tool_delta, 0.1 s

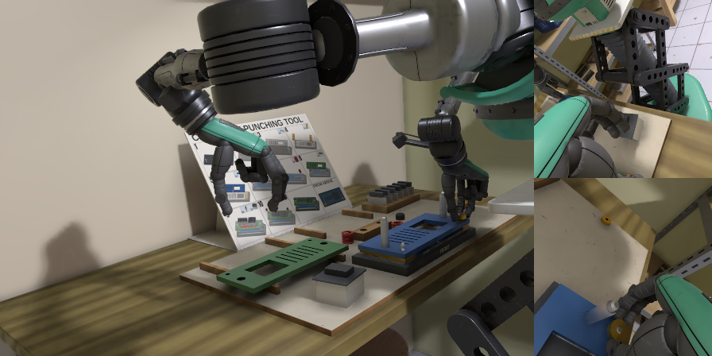R 390 312 1064, 0 100 0, 73 0 68, 25, tips 16 27 124, 24 66 126, 6 67 125, -10 39 64, -21 39 59. L -42 176 740, 1 100 0, -100 1 -7, 53, tips 15 -13 124, 24 -81 125, 6 -81 125, -10 -40 66, -21 -39 60. Base. Camera 1178, -2 18 98, 100 9 0

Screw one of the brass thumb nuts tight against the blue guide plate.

R500500499500500496499t500500500i500500500m500500501r500501502l500500500 L500500500t500499500i500500500m500500500r500500500l501500499 B500500500
